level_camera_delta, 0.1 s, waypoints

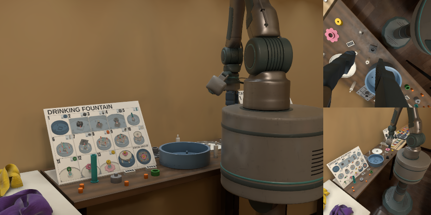R 295 256 1540, 0 100 0, -46 0 -89, 55. Base. Camera 470, 0 14 99, 100 1 0

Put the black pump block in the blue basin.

R500501500 B500499500
